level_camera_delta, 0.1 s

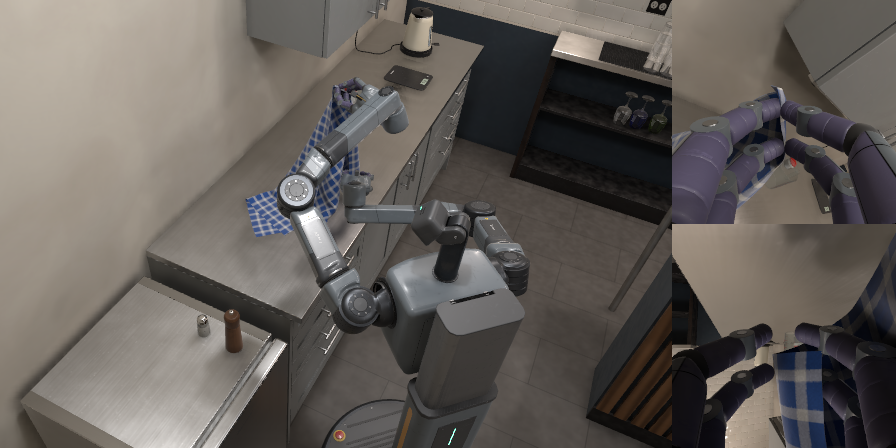R 176 1447 1778, 9 47 88, -99 1 10, 20, tips 22 -20 176, 22 20 176, -22 20 176, -22 -20 176. L 101 1055 1763, -55 17 81, 48 -73 48, 0, tips 21 5 174, 22 -9 178, -22 -8 177, -22 10 177. Camera 2449, 5 69 72, 100 -7 0

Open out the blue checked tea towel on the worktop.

R500500500500500500493t500504500i500496500m500496500r500504500 L500500500500500500500t501475485i500545470m500545470r500455471
